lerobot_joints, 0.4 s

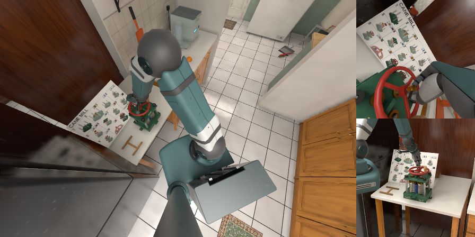R joints -29 32 122 -14 -22, 516 255 244, 19 -15 -97, 69 73 2, 7, tips 15 31 124, 15 62 125, 7 45 63. Torso joints 858. Base. Camera -2 151 929, 41 -15 -90, -35 -94 0
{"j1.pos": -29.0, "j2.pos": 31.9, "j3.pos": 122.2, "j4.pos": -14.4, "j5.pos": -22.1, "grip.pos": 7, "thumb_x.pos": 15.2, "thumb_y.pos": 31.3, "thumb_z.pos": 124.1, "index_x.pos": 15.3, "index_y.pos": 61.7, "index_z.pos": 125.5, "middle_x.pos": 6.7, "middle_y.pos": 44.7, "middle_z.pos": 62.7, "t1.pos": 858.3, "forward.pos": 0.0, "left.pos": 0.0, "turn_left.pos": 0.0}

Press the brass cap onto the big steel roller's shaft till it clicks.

{"j1.pos": -29.0, "j2.pos": 32.8, "j3.pos": 122.1, "j4.pos": -15.2, "j5.pos": -22.1, "grip.pos": 0, "thumb_x.pos": 16.4, "thumb_y.pos": 43.9, "thumb_z.pos": 120.7, "index_x.pos": 17.2, "index_y.pos": 49.1, "index_z.pos": 121.7, "middle_x.pos": 6.7, "middle_y.pos": 44.8, "middle_z.pos": 62.8, "t1.pos": 858.3, "forward.pos": 0.0, "left.pos": 0.0, "turn_left.pos": 0.0}
